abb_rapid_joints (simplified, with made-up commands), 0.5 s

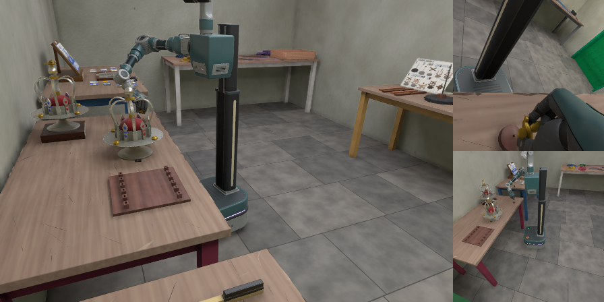R joints 89 66 -119 107 122 -65 -105, 357 -223 793, 0 1 -100, -61 79 1, 3, tips 15 32 124, 16 57 125, 7 44 67, -10 42 59, -21 41 53. Torso joints 656. Base. Camera 950 1458 1308, -53 -74 -40, -82 57 3
MoveAbsJ [89.2,66.3,-119.1,106.5,122.0,-64.8,-104.6], v10, fine, tool0;
g_MoveTo 3.1;
Set_thumb [15.5,32.4,124.1];
Set_index [16.2,57.2,125.4];
Set_middle [6.5,43.9,66.5];
Set_ring [-10.3,41.9,58.6];
Set_little [-21.4,40.5,53.2];
Set_torso [656.2];
Set_base [0.0,0.0,0.0];

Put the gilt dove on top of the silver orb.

MoveAbsJ [92.8,60.6,-116.5,107.5,125.2,-65.1,-96.8], v150, fine, tool0;
g_MoveTo 0.0;
Set_thumb [16.0,37.6,123.0];
Set_index [17.0,50.9,123.6];
Set_middle [6.5,43.8,66.3];
Set_ring [-10.5,42.2,58.5];
Set_little [-20.5,40.2,53.6];
Set_torso [659.2];
